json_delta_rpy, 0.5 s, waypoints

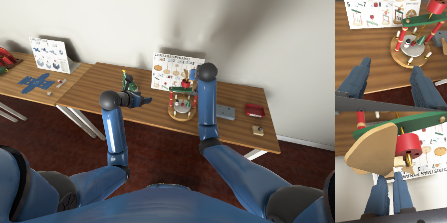R 692 -124 353, 72 3 -69, 2 100 7, 13. L 552 153 322, 67 -37 -64, -48 -88 0, 65. Base. Head 3 54. Camera 103 4 826, 58 3 -81, 5 -100 0

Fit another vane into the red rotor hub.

{"right": {"position": {"x": 16.1, "y": 36.8, "z": -6.3}, "rotation": {"roll": 0.5, "pitch": 1.0, "yaw": 1.5}, "grip": 0.00}, "left": {"position": {"x": 0.1, "y": 0.2, "z": 0.2}, "rotation": {"roll": 0.1, "pitch": 0.1, "yaw": -0.1}}, "base": {"forward": -0.1, "left": 0.0, "turn_left": 0.0}}
